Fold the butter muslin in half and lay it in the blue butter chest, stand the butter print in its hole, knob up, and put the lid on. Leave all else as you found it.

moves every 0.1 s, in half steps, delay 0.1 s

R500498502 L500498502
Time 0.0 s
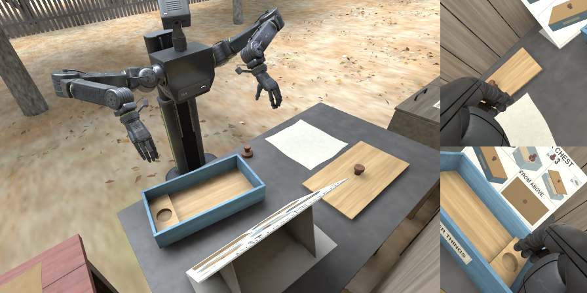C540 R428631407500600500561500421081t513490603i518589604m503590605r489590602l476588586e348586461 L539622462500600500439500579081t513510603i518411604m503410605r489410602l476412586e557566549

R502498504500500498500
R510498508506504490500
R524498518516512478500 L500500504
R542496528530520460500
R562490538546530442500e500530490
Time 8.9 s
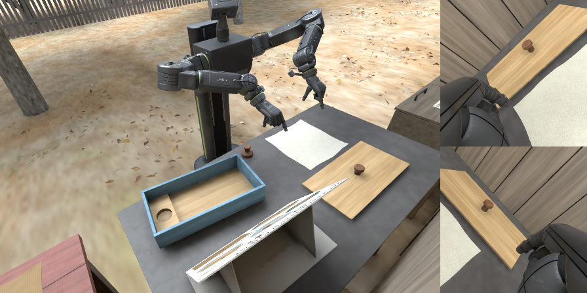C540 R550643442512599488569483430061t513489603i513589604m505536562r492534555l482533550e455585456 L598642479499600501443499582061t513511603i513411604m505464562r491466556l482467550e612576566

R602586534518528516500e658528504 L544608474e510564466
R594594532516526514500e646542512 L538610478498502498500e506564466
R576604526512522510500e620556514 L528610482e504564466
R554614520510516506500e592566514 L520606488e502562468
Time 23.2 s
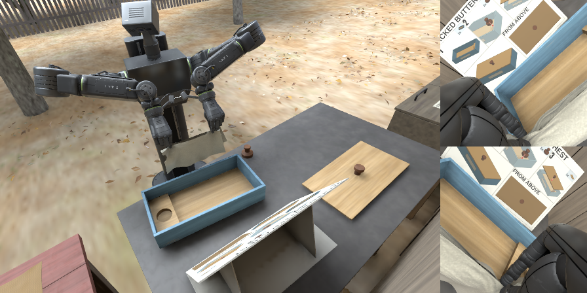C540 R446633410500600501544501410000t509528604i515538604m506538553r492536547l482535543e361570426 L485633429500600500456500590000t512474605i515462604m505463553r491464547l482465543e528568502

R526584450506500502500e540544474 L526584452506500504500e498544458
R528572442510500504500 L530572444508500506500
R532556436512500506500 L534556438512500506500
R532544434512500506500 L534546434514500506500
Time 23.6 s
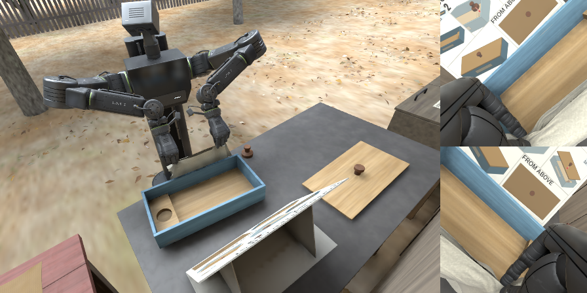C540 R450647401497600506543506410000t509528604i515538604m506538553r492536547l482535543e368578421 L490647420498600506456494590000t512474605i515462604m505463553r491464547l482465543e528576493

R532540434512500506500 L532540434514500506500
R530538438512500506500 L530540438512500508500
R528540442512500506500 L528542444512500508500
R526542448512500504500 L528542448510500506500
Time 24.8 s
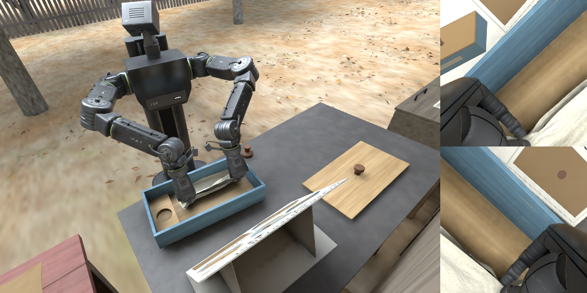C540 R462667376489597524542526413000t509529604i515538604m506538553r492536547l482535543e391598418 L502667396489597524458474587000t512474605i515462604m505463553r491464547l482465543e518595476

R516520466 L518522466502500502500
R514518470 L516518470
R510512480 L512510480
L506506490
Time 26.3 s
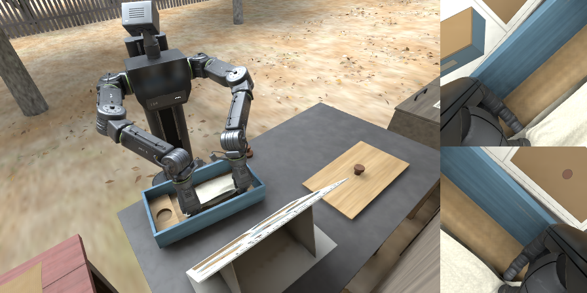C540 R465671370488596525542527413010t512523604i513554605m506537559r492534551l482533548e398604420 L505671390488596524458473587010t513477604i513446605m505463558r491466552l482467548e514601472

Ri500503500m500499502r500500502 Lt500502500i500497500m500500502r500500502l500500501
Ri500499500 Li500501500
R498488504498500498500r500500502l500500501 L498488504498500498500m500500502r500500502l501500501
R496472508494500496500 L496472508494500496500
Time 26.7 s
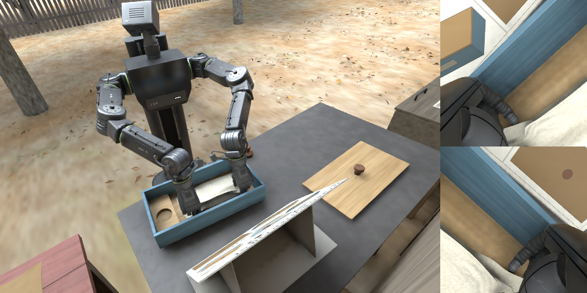C540 R465670370488596525542527413017t513519605i513560605m506536562r492534554l482533549e398604420 L505670390488596524458473587017t513481604i513440605m505463560r491466554l482467549e514601472

R496452514488500494500 L496450512488500494500r500500501e518460518
R494434518482500492500r500499501e462442494 L494432518482500492500m500500501l500500501e524444524
R490412522478500490500 L492412522478500490500e528430536
R486390526474498488500 L488392528474500486500e528420544
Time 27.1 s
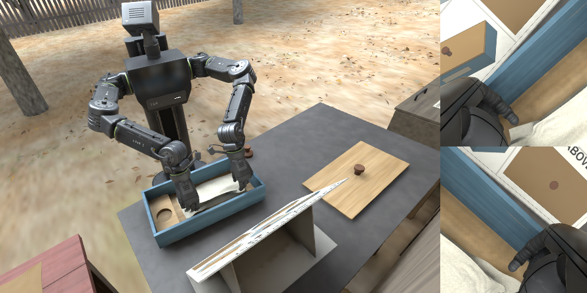C540 R465663372491598518543520412017t513519605i513560605m506536562r492534555l482533550e394599419 L504663391491598518457480588016t513481604i513440605m505463562r491466555l482467550e517595474

R472382534474496486500 L494384544474502486500e536418560
R448384540476494488500 L502394572476504488500r500501501e550424580
R418404546482490490500 L516422600482508492500e564442600
R392430550490488494500 L528456622490512496500
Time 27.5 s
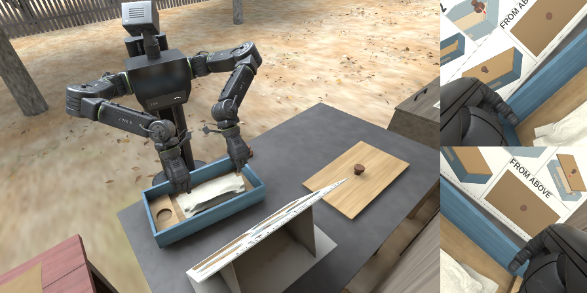C540 R458643377499600502546502411017t513519605i513559605m506536562r492533555l482533550e377581420 L505645400500600502458498591016t513481604i513440605m505463562r491466556l482467550e525579488

R376452552496484498500 L538484634496514498500
R368466552500482500500 L542500638500514500500
R366472552502482502500 L542506640502514500500e572534634
R364472552502482502500 L542508640502514500500
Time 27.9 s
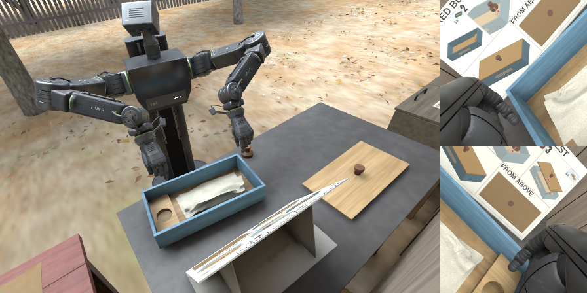C540 R438636385501600499554499416017t513519605i513559605m506536562r492533555l482533550e353578424 L511643421500600499465501594016t513481604i513440605m505463562r491467556l482467550e538579509

R364472554502482502500e358518558 L542524634502514500500
R364472552502482502500e362528566 L538548622502512500500e542576626
R364474552502482502500 L528568594
R366474550502482502500 L518574560502506500500
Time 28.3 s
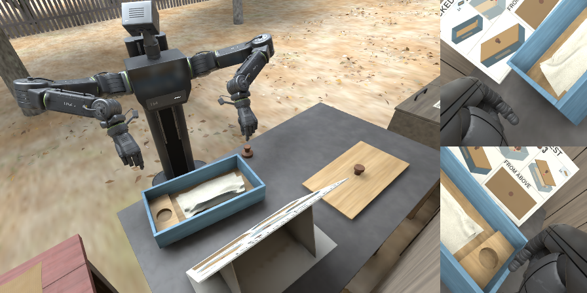C540 R417632393501600499562499421017t513519605i513559605m506536562r492533555l482533550e330582435 L517649441500600499471501596016t513481604i513440605m505463562r491467556l482467550e546590530

R378478546502484502500 L510560530
R398482538502486502500 L502538512502502500500
R428486528502490502500
R460492516
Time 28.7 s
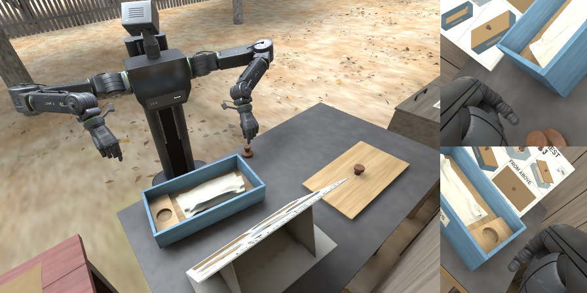C540 R401629399501600499567499426017t513519605i513559605m506536562r492533555l482533550e316590444 L518656445500600500473500596016t513481604i513440605m505463562r491467556l482467550e546594533

hold
hold
hold
L500498502
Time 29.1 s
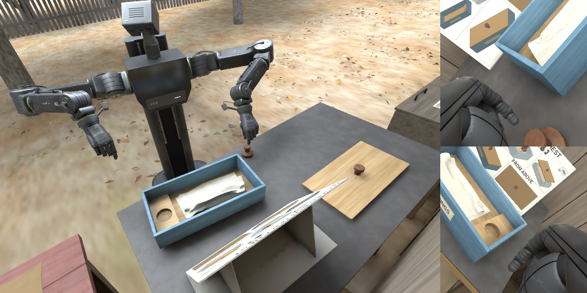C540 R398628400500600500569500427017t513519605i513559605m506536562r492533555l482533550e313593447 L518657445500600500472500596016t513481604i513440605m505463562r491467556l482467550e546595532

hold
hold
L502498502
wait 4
Lt500503501i500496501m500500504
Lt500512502i500486502m499496520
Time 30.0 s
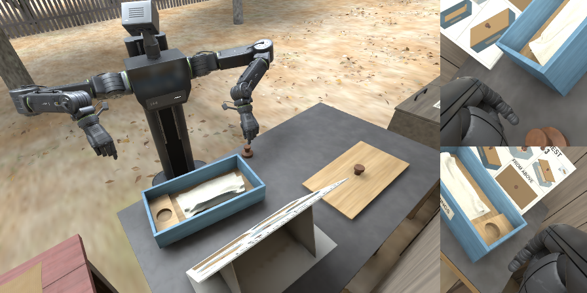C540 R398628400500600500569500427017t513519605i513559605m506536562r492533555l482533550e313593447 L519656445500600500472500596017t512481605i513439605m505463563r491467556l482467550e546595533

Lt500522500i503478500m498476537
Lt500525498i504480499m499456538
Lt500519497i506484497m501457522
Lm502468506
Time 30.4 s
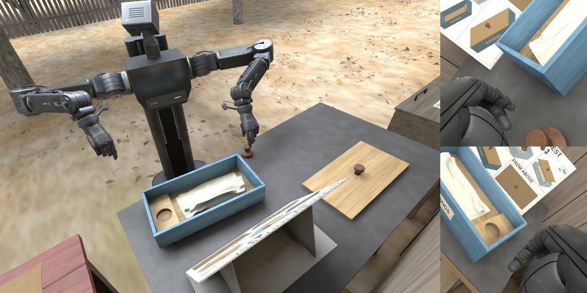C540 R398628400500600500569500427017t513519605i513559605m506536562r492533555l482533550e313593447 L519656445500600500472500596066t512504605i516417606m504434604r491467556l482467550e546595533

Lm501484500
hold
Li501497499
hold
L500502502t500493501i501502500m500503500
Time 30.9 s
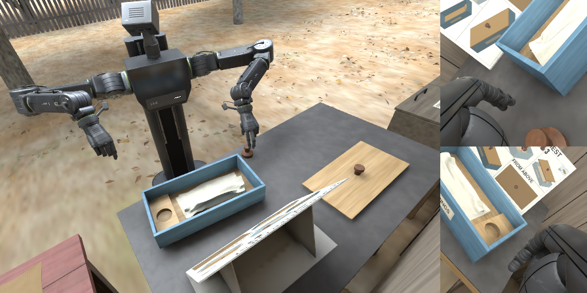C540 R398628400500600500569500427017t513519605i513559605m506536562r492533555l482533550e313593447 L519656445500600500472500596081t512510603i520413605m505410605r491467556l482467550e546595533

L500514500t500487501i500508500m500508499
L500530498t500485501i500511500m500512500
L500546496t500488500i500508499m500512500e504526490
L500554496498500502500t500488500i500509499m500512500
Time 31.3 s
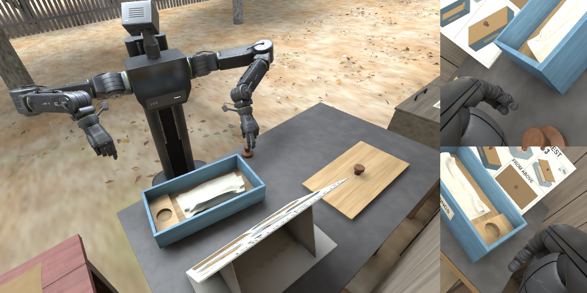C540 R398628400500600500569500427017t513519605i513559605m506536562r492533555l482533550e313593447 L519659444500600501472500596063t512497605i520423606m505420605r491467556l482467550e547595532

L500552498t500486500i500512500m500512500
L500544500t500485500i500512500m500512500
L500528502t500488500i500512500m500512500
Lt500490500i500512500m500512500
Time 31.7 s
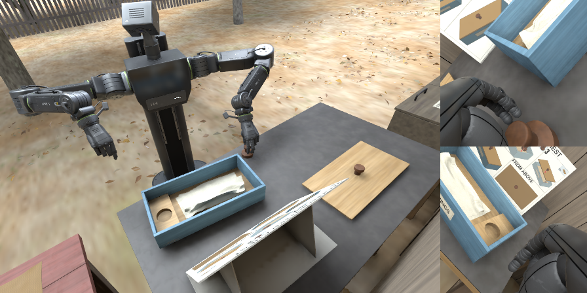C540 R398628400500600500569500427017t513519605i513559605m506536562r492533555l482533550e313594447 L519668444499600500472500596030t512480605i520438605m505437605r491467556l482467550e547600530

Lt500491500i500512500m500512500
L498500502t500497500i500505500
Lt501498499i500502499m500501499
Lt501490496i499504498m500502498r500499498l500500499
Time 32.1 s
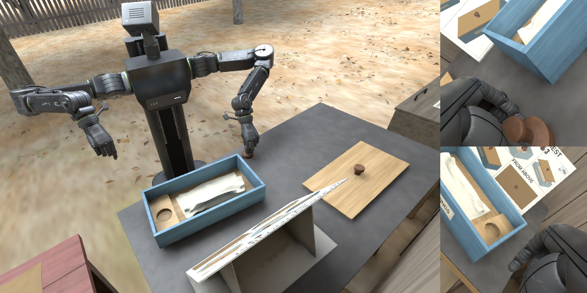C540 R398628400500600500569500427017t513519605i513559605m506536562r492533555l482533550e313594447 L519668444500600500472500596020t512477605i520445606m505445606r491467556l482467550e547600530

Lt502482494i499507498m500505497r500500497l501500498
Lt502482494i499508498m500507497
Li499510497m500508497r500500498l501500498
Lr500500498l500500498
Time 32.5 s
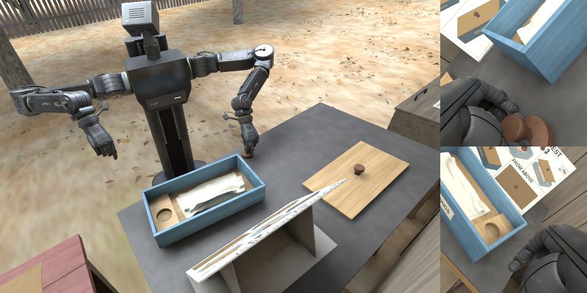C540 R398628400500600500569500427017t513519605i513559605m506536562r492533555l482533550e313594447 L519669444500600500472500596018t513474604i521444605m505444605r492466553l482467548e547600530

Li498510497r500500498
Lm500508497r500500498l500500498
hold
Lr500500498l500499498
hold
Lr500499498l500499498
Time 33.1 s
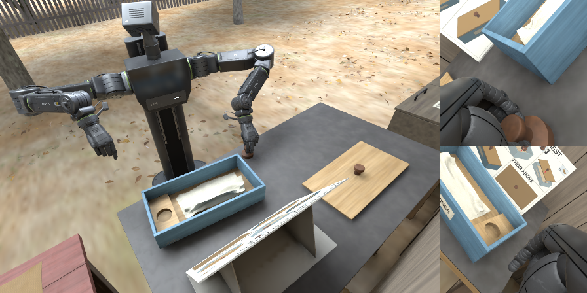C540 R398628400500600500569500427017t513519605i513559605m506536562r492533555l482533550e313594447 L519669444500600500472500596018t513475604i520445605m505444605r492467549l482466545e547600530

L500488502
L500466502
L500434502
L500402500r500499499l500499499
L492382492e496454508
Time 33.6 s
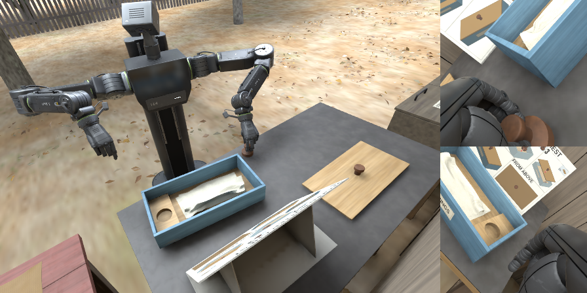C540 R398628400500600500569500427017t513519605i513559605m506536562r492533555l482533550e313594447 L519663444500600500472500596018t513475604i520445605m505444605r492466548l482465544e547598532

L478374480
L458390458
L436422436
L418456416
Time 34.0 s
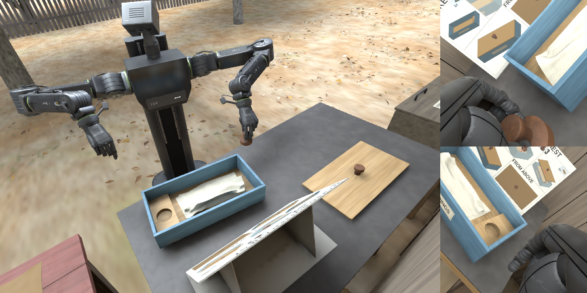C540 R398628401500600500569500427017t513519605i513559605m506536562r492533555l482533550e313594447 L516646441500600500472500596018t513475604i520445605m505444605r492465547l481465543e546592530

L408482406
L404496402e448468364
L404502400e438474366
L402506400
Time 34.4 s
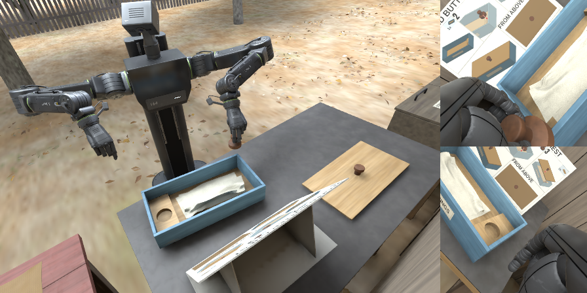C540 R398628400500600500569500427017t513519605i513559605m506536562r492533555l482533550e313593447 L501641424500600501472499596018t513475604i520445605m505444605r492465547l481465543e538584505

L404506400
L404508400498502500500
L404508400e410506390
L404508400e404508398
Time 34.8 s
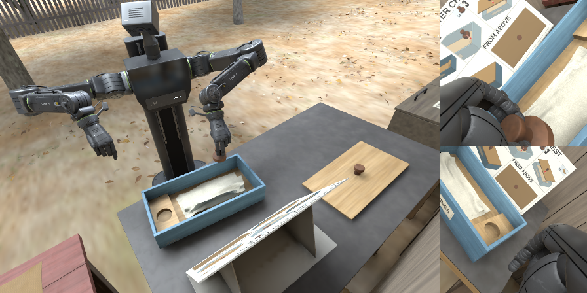C540 R397628400500600500569500427017t513519605i513559605m506536562r492533555l482533550e313593447 L485642408500600501473499596018t513475604i520445605m505444605r492465547l481465543e525583486

L406506402
L416506412498500500500
L432504428
L454504452
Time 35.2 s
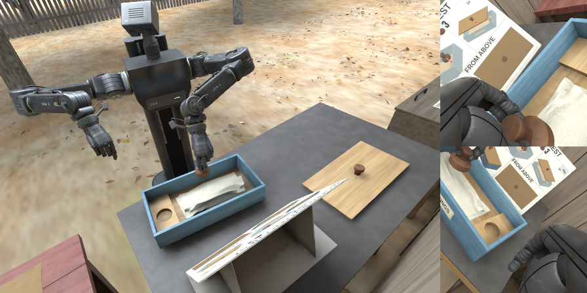C540 R397628400500600500569500427017t513519605i513559605m506536562r492533555l482533550e313594447 L470643392500600501473499596018t513475604i520445605m505444605r492465547l481465543e510585472

L476502474
hold
hold
hold
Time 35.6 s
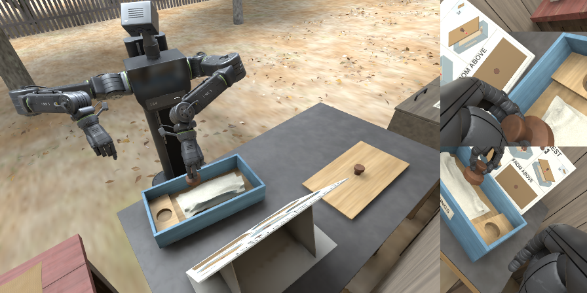C540 R397628400500600500569500427017t513519605i513559605m506536562r492533555l482533550e313594447 L466643387500600501473499596018t513475604i520445605m505444605r492465547l481465543e506587470

hold
hold
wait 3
L502498502 B501497500
B503487500
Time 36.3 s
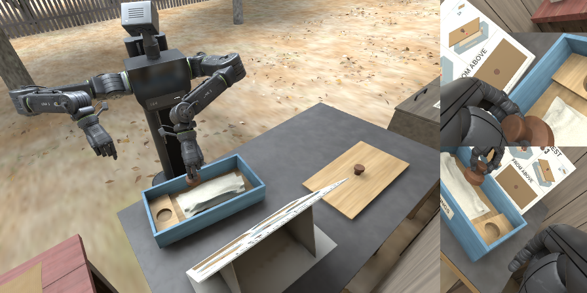C540 R397628400500600500569500427017t513519605i513559605m506536562r492533555l482533550e313594447 L466643387500600500473500596018t513475604i520445605m505444605r492465547l481465543e506587469

B507472501
B510459501
B512450501
R492502498 L494500498 B513448501
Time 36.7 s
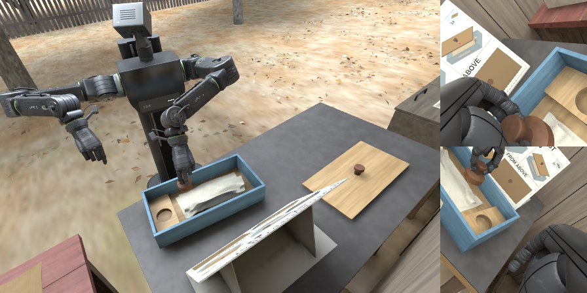C540 R385628391500600500569500427017t513519605i513559605m506536562r492533555l482533550e301594438 L454644378500600500473500596018t513475604i520445605m505444605r492465547l481465543e494587460

B512450501
B510458501
B507470501
B504485500
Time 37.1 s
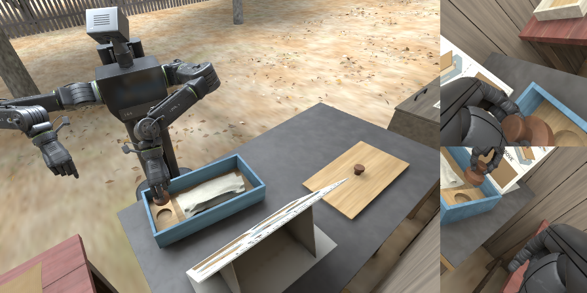C540 R370628379500600500569500428017t513519605i513559605m506536562r492533555l482533550e286593426 L439644366500600500473500596018t513475604i520445605m505444605r492465547l481465543e480587450

hold
hold
hold
hold
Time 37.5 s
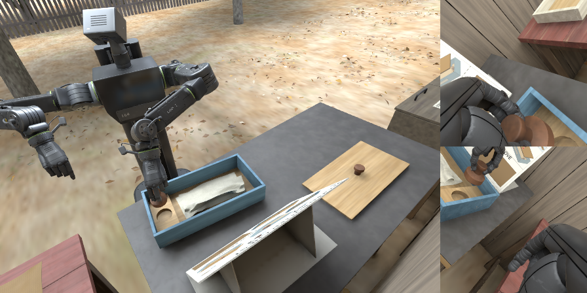C540 R371628380500600500569500428017t513519605i513559605m506536562r492533555l482533550e286593426 L440643367500600500473500596018t513475604i520445605m505444605r492465547l481465543e479587449

hold
hold
hold
hold
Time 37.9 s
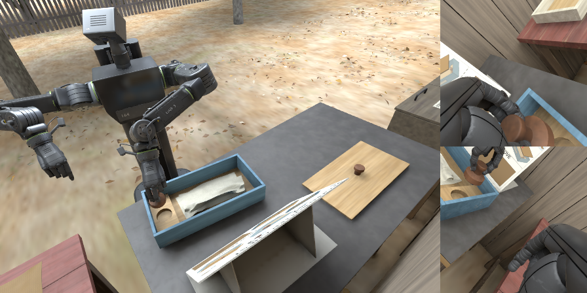C540 R370628379500600500569500428017t513519605i513559605m506536562r492533555l482533550e285594426 L439643366500600500473500596018t513475604i520445605m505444605r492465547l481465543e479587449

hold
hold
L500522504
L500544508
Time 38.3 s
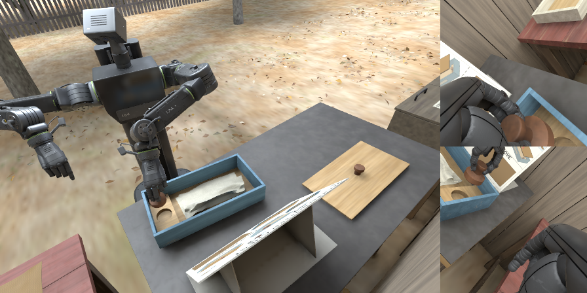C540 R370628379500600500569500428017t513519605i513559605m506536562r492533555l482533550e285594426 L439643366500600500473500596018t513475604i520445605m505444605r492465547l481465543e479587449

L500568508
L500580508
L498578506
L498568504e492532490
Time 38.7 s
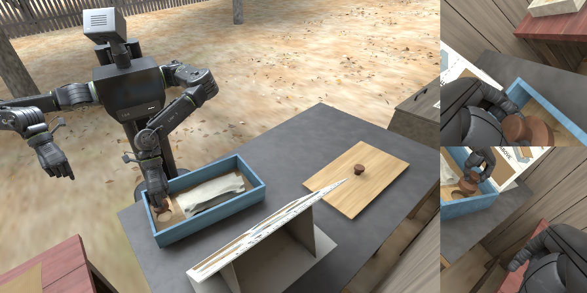C540 R370628379500600500569500428017t513519605i513559605m506536562r492533555l482533550e286594426 L439656367500600500473500596018t513475604i520445605m505444605r492465547l481465543e479593448

L500544504e494518494
Le496510496
hold
hold
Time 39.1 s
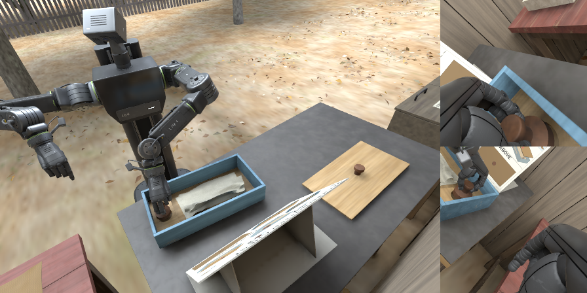C540 R370628379500600500569500428017t513519605i513559605m506536562r492533555l482533550e285594426 L439661367500600500473500596018t513475604i520445605m505444605r492465547l481465543e479596447

hold
L500500502
L500504502
L502508502
L502510502
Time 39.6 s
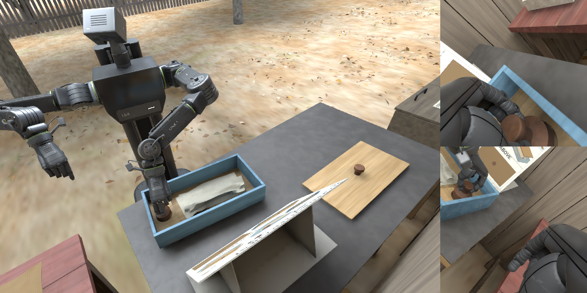C540 R370628379500600500569500428017t513519605i513559605m506536562r492533555l482533550e285594426 L439662367500600500473500596018t513475604i520445605m505444605r492465547l481465543e479596447

L502512502
L502512502
L500512502
L500512504
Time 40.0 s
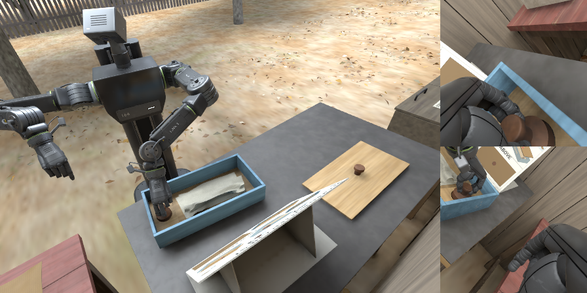C540 R370628379500600500569500428017t513519605i513559605m506536562r492533555l482533550e285594426 L439664367500600500473500596018t513475604i520445605m505444605r492465547l481465543e478598447

L500514504
L502514504
L502512502
L502508502
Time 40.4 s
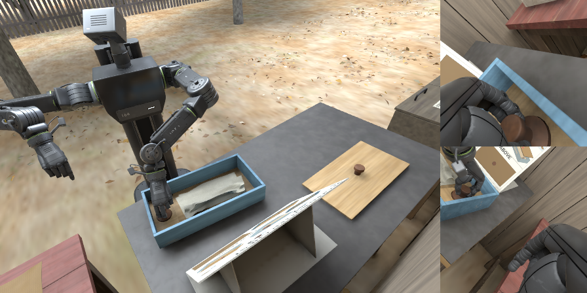C540 R370628379500600500569500428017t513519605i513559605m506536562r492533555l482533550e285594426 L439667367500600500473500596018t513475604i520445605m505444605r492465547l481465543e478599446

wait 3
L500502502t501492498i499505499m500504499
L500500502t500499500i500500501m500500501
L500498502t500501500i500499500m500499500
L500496502t500501500i500498500m500498500
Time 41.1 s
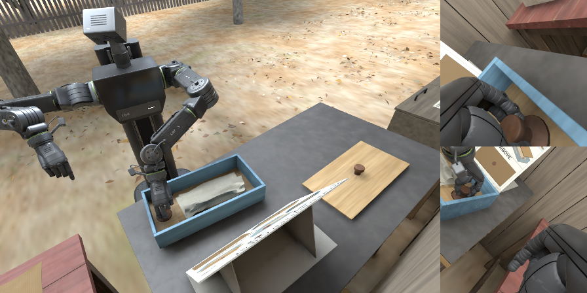C540 R370628379500600500569500428017t513519605i513559605m506536562r492533555l482533550e286594426 L439667367500600500473500596020t512476604i520444606m505443605r492465547l481465543e478599446

L500490504t500502499i500498499m500498499
L500484504t500502500i500497500m500497500
L500466504t500509500i500492500m500492500r500501502l501502502
L502444502t500514500i500487500m500487500r500501505l500501502e500468504
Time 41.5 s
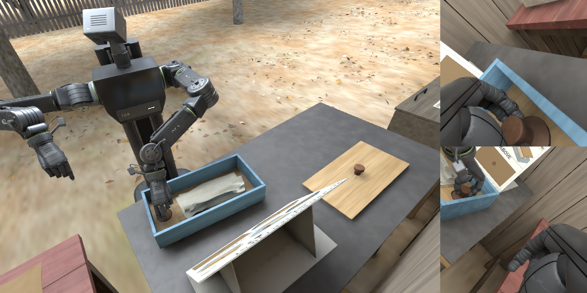C540 R370628379500600500569500428017t513519605i513559605m506536562r492533555l482533550e285594426 L439665367500600500473500596028t512480604i520440605m505439605r492465548l482465543e479598447

L504414502t500518500i500483500m500483500l500502505e502452508
L510392504t500519500i500483500m500482500l500500503e506442514
L534392508500502500500t501518500i499485500m500482500r500500502l500500502e524446526
L564406510500506500500t501515499i499490499m500487500r500500502l500500501
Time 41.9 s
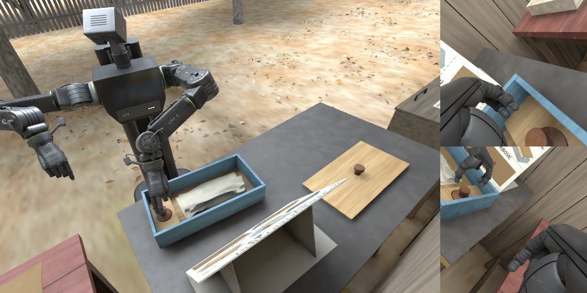C540 R370628379500600500569500428017t513519605i513559605m506536562r492533555l482533550e285594426 L440650367500600500473500596072t512502605i520418606m505417605r492466553l482466547e480590449

L598440514500508500500i500493499l500500501
L622470516500510500500i500496499r500500502l501501503
L636492518500510500500e572510554
L640500518500512500500l500500501e568514556
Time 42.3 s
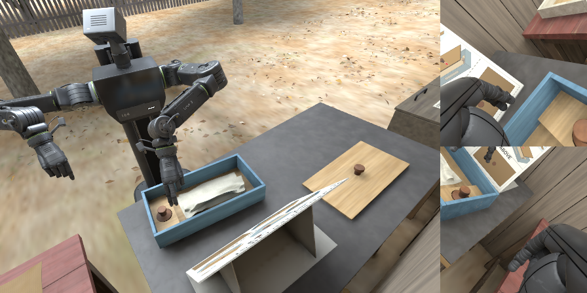C540 R370628379500600500569500428017t513519605i513559605m506536562r492533555l482533550e286594426 L455643369500600500477500597081t513510603i520411604m505411605r492466555l482467549e488587455

L642502518500512500500e562516556
L642502518500510500500
L642500520498508500500l501500500
L642498522498508500500
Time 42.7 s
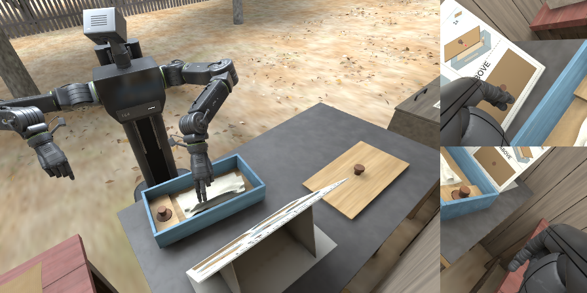C540 R370628379500600500569500428017t513519605i513559605m506536562r492533555l482533550e285594426 L480643371500600500484500599081t513511603i520411604m505410605r492466555l482467550e501591466

L640496522498508500500
L640494522498508500500e530522536
L638496520498508498500e522522528
L634496518498508498500e514520518
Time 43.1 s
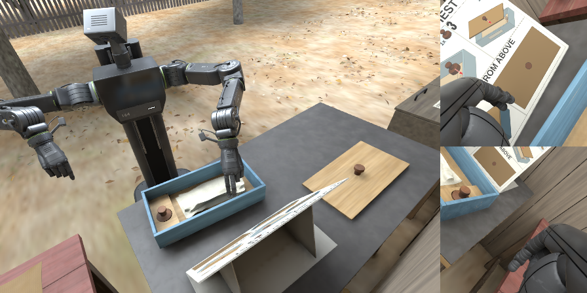C540 R370628379500600500569500428017t513519605i513559605m506536562r492533555l482533550e285594426 L500643374499600499488501599081t513511603i520411604m505410605r492466555l482467550e506594472

L614498516498506498500
L590498512498506500500
L554498508
hold
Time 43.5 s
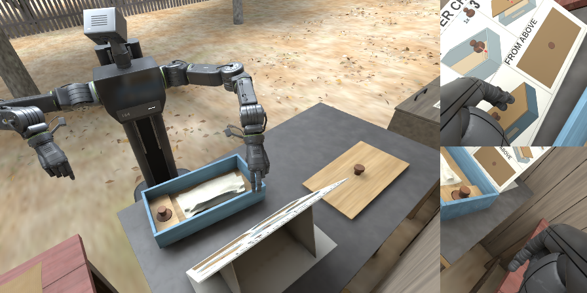C540 R370628379500600500569500428017t513519605i513559605m506536562r492533555l482533550e285594426 L519643376499600498492502600081t513511603i520411604m505410605r492466555l482467550e508598474

hold
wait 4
L498498502
L496498502
hold
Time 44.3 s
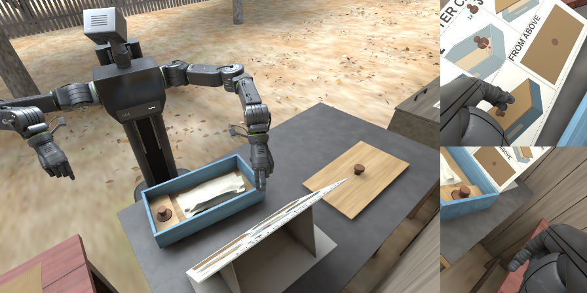C540 R370628379500600500569500428017t513519605i513559605m506536562r492533555l482533550e285594426 L520643376500600498492502600081t513511603i520411604m505410605r492466555l482467550e508598474

hold
hold
hold
B503505503
B508515507
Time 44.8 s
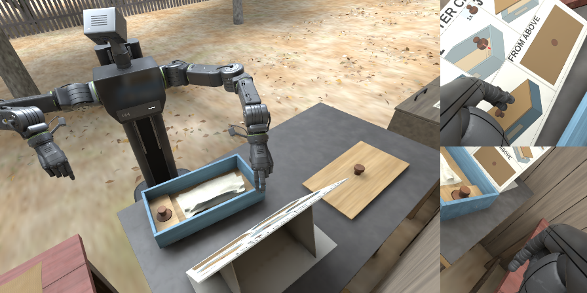C540 R370628379500600500569500428017t513519605i513559605m506536562r492533555l482533550e286594426 L520643376500600498492502600081t513511603i520411604m505410605r492466555l482467550e508598474

B515526512
B521536517
B526545521
L504500502500500500500 B529552524
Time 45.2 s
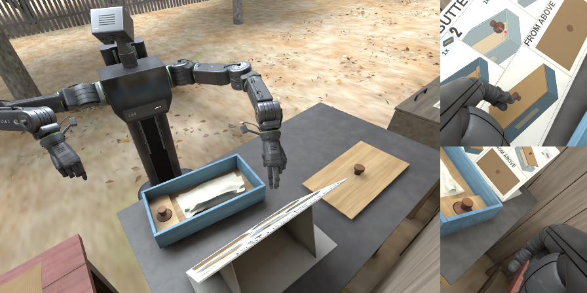C540 R389628377500600500572500430017t513519605i513559605m506536562r492533555l482533550e306593419 L538643380500600498488502599081t513511603i520411604m505410605r492466555l482467550e526598478

B531556526
B532559528
B533560528
B532558528
